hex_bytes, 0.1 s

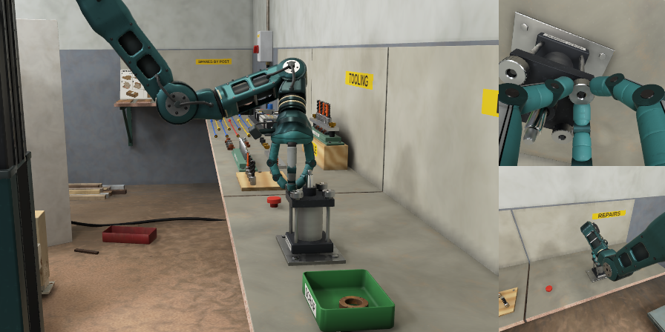R 91 288 1250, 0 100 0, 7 0 100, 18, tips 0 -18 151, 15 9 151, -15 8 151. Base. Camera 433, 0 20 98, 100 1 0

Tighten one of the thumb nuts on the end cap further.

80B7FE7F4800800800F818007668408B486786774D867867800800800
